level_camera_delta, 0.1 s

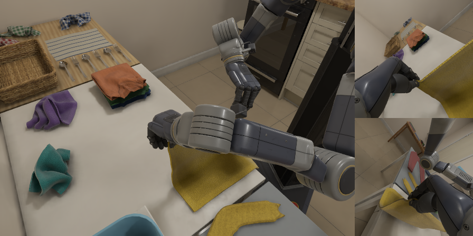R 190 477 504, -13 92 -36, 54 -24 -81, 0, tips 13 41 124, 22 50 126, 4 49 126, -13 47 122, -28 49 109. L -19 458 366, -12 99 10, 52 15 -84, 0, tips 15 -43 125, 22 -54 127, 3 -49 125, -12 -47 121, -28 -49 109. Base. Camera 1415, 0 71 70, 100 0 0

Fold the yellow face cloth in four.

R492512512499500500500t509544472i496474486m502485491r500499500l500500500 L492512510498500499500t507455471i497529485m502511493l500500500 B500500500
